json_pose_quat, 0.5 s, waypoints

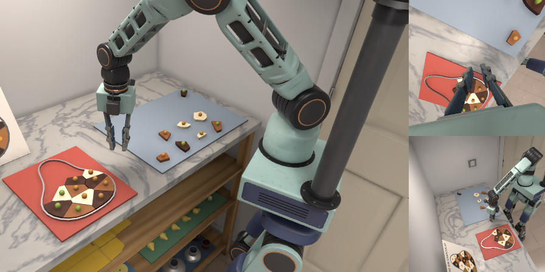R 499 101 94, 1 0 -100, -91 -41 -1, 24. Base. Camera -31 780 719, 29 -77 -56, -90 -42 10
{"arm": {"position": [0.499, 0.101, 0.094], "rotation": [0.003, -0.839, 0.544, -0.003], "gripper": 0.024}, "base": [0.000, 0.000, 0.000]}

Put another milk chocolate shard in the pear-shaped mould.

{"arm": {"position": [0.414, -0.078, 0.101], "rotation": [0.002, -0.928, 0.373, 0.001], "gripper": 0.029}}
